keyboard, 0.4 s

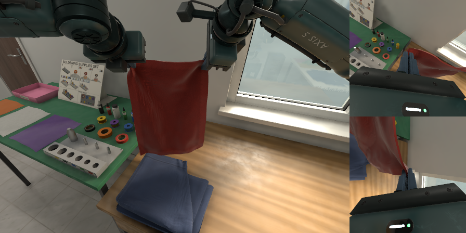R 84 114 415, -12 69 71, 6 -71 70, 3. L -118 111 412, 0 54 84, 100 -1 0, 3. Base. Head 0 34. Camera 1361, 0 57 82, 100 0 0

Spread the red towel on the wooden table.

R> d2 w11 x3 L> d4 w6 x3
